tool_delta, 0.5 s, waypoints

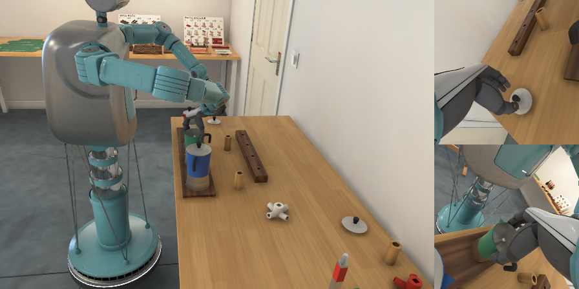R -60 590 1158, 1 100 0, -71 1 71, 69, tips 16 5 124, 21 89 125, 4 89 125. L 21 670 1592, 0 100 0, -91 0 41, 40, tips 15 -20 124, 21 -74 125, 4 -74 125. Base. Camera 1532, 2 48 88, 100 -5 0

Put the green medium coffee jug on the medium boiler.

R500500506500500596485t501528497i499482499m500490499 L500500500500500500499t500500500i500500500m500500500 B500500500
